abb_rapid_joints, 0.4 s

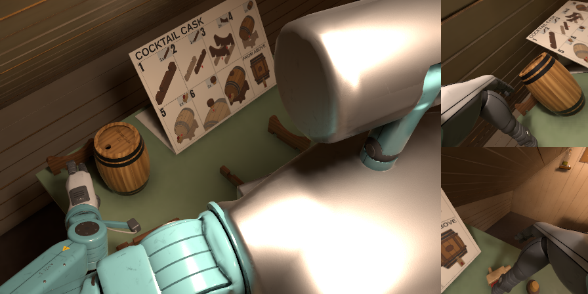R joints 83 48 -112 97 25 -69 156, 570 -316 864, 46 21 -87, 39 -92 -2, 96, tips 15 -12 123, 21 106 124, 4 106 125. L joints 13 77 -52 124 -32 -46 105, 444 339 893, 50 0 -87, -87 0 -50, 96, tips 15 12 123, 21 -106 124, 4 -106 125. Torso joints 336. Base. Camera -123 279 1705, 55 -25 -80, -41 -91 1
T_ROB_R: MoveAbsJ [82.6,47.5,-112.1,97.3,25.2,-68.7,156.2], vmax, fine, tool0;
T_ROB_R: g_MoveTo 96.0;
T_ROB_R: Set_thumb [15.0,-12.0,123.1];
T_ROB_R: Set_index [21.2,105.6,124.3];
T_ROB_R: Set_middle [4.1,106.3,125.3];
T_ROB_L: MoveAbsJ [13.4,76.9,-52.3,124.3,-32.0,-45.9,105.1], vmax, fine, tool0;
T_ROB_L: g_MoveTo 96.0;
T_ROB_L: Set_thumb [15.2,11.9,123.1];
T_ROB_L: Set_index [21.2,-105.7,124.2];
T_ROB_L: Set_middle [4.1,-106.2,125.3];
Set_torso [335.8];
Set_base [0.0,0.0,0.0];

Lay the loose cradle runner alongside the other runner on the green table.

T_ROB_L: MoveAbsJ [13.6,78.4,-52.5,126.1,-27.1,-44.7,104.6], vmax, fine, tool0;
T_ROB_L: g_MoveTo 86.6;
T_ROB_L: Set_thumb [15.2,2.3,124.2];
T_ROB_L: Set_index [21.2,-96.0,125.3];
T_ROB_L: Set_middle [4.1,-95.5,125.3];
Set_base [0.2,0.3,0.0];
